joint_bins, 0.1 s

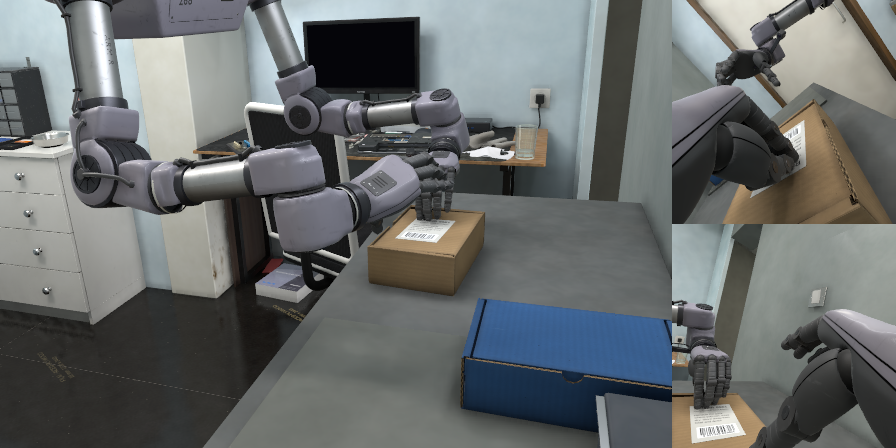R joints 7 16 93 100 -70 -55, 481 -110 1021, 3 82 -58, 51 48 71, 96, tips 15 -12 123, 26 105 124, 5 106 125, -16 107 122, -40 102 103. L joints 10 7 88 74 -89 -84, 451 104 919, 8 -50 -86, -3 86 -51, 0, tips 14 -49 122, 21 -55 127, 5 -53 126, -11 -51 122, -29 -52 110. Torso joints 667. Base. Camera 769 -923 1297, -42 84 -34, 90 43 -5

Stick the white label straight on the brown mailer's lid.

128 128 128 128 128 128 255 128 128 128 128 128 128 128 128 128 128 128 128 128 128 128 128 128 131 128 127 131 0 128 130 128 128 128 128 128 128 128 128 130 128 129 129 128 128 128 128 128
